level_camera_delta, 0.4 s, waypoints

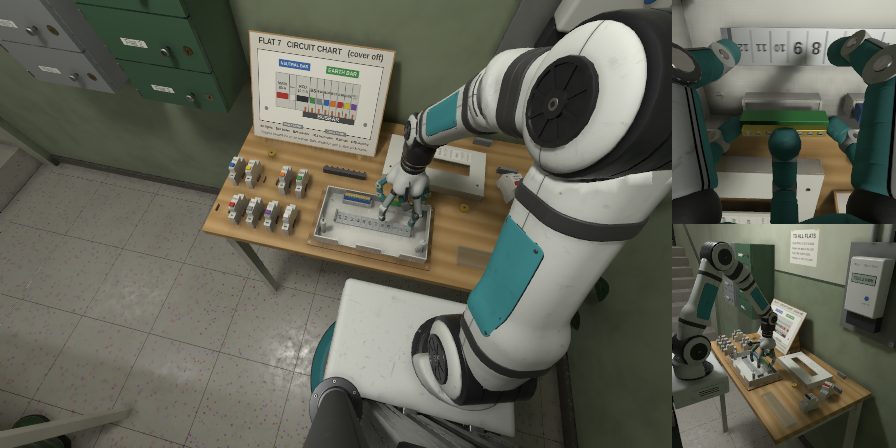R 177 689 404, -3 99 -11, -40 9 91, 73, tips 0 -65 147, 62 -20 147, 29 37 147, 13 -17 93, -44 -16 147. Base. Camera 760, 0 90 44, 100 0 0

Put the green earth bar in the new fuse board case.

R502510498500500499486t500500500i500500500m484487495r500500500l517510495 B500500500
